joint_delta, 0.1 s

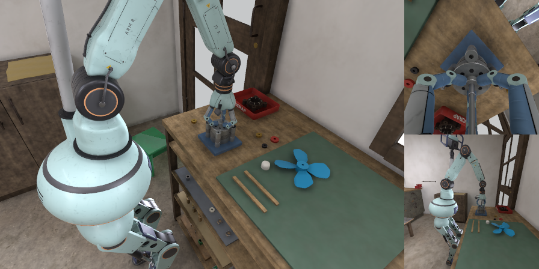R joints 5 22 126 1 25 -109, 372 -33 88, 0 0 -100, -23 97 0, 21, tips 0 -18 131, 16 9 131, -16 9 131. Torso joints 282. Base. Camera -101 -642 666, 42 65 -63, 85 -53 1

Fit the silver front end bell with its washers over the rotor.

R500487500500513500507t500496500i504502500m496502500
